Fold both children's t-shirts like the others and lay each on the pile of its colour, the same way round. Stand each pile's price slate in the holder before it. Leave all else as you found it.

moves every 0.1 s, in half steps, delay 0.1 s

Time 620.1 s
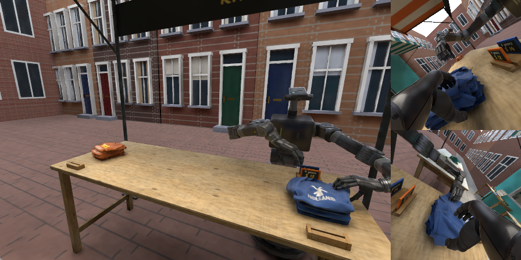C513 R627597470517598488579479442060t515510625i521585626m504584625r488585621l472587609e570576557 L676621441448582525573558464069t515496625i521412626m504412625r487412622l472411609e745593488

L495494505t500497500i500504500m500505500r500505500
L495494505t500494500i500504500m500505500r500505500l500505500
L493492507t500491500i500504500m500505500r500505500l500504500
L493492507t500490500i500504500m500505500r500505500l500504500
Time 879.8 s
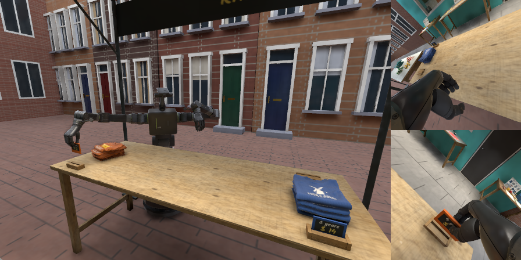C513 R285600544501600500478500403000t515537624i521555625m504551624r488548620l473550609e293564646 L503586621500600500471500596037t515479624i521428625m504427625r487427622l473425610e548564699

R481530491
R489528494498502500500
R492528497
R494528497
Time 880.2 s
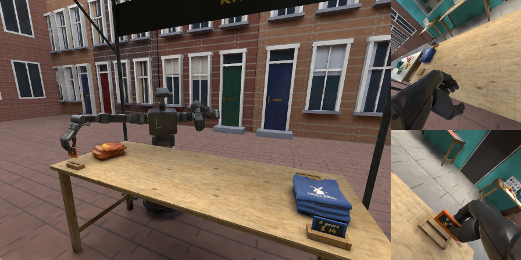C513 R283606542501600500477500403000t515537624i521554625m504551624r488548620l473550609e294565644 L503586621500600500471500596037t515479624i521428625m504427625r487427622l473425610e548565699

R496528497
R500526500
R502522502
R502514502
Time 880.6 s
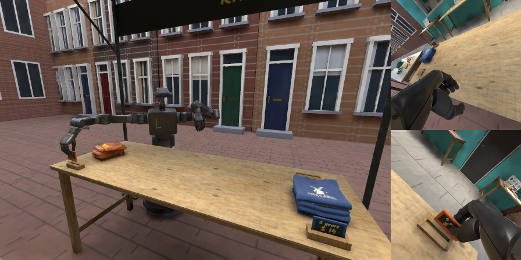C513 R282613542501600500477500403000t515537624i521554625m504551624r488548620l473550609e293567644 L503586621500600500471500596037t515479624i521428625m504427625r487427622l473425610e548565699

hold
hold
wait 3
R504494503
hold
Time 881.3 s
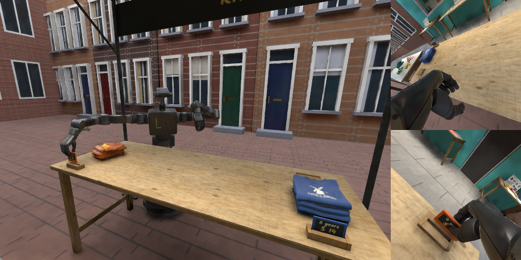C513 R282613542501600500477500403000t515537624i521554625m504551624r488548620l473550609e294568644 L503586621500600500471500596037t515479624i521428625m504427625r487427622l473425610e548565699

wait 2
R503500505500498500500
R507502505
R511506506498496500500
R513506506498496500500
